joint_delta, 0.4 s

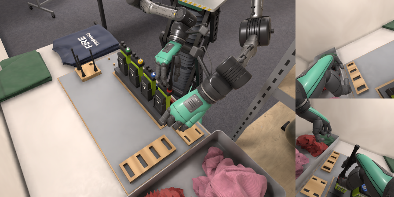R joints 38 -5 -69 86 -7 -83 94, 442 189 247, 17 33 -93, 96 -28 7, 31, tips 15 24 124, 24 69 126, 6 70 126, -10 41 64, -22 40 58. L joints 34 27 -4 74 50 -76 -13, 584 294 271, -7 -26 -96, -96 27 0, 18, tips 17 -24 107, 17 -70 108, 6 -43 74, -10 -40 66, -22 -39 60. Torso joints 454. Base. Camera 888 441 786, -48 -39 -79, -63 78 0

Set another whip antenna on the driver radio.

R532543475558543471523499t500500500i500499500m501499500r500499502l500500501 L500500500501500500501501t500501500i500500500m500500500r500500500l500499499 B500500500
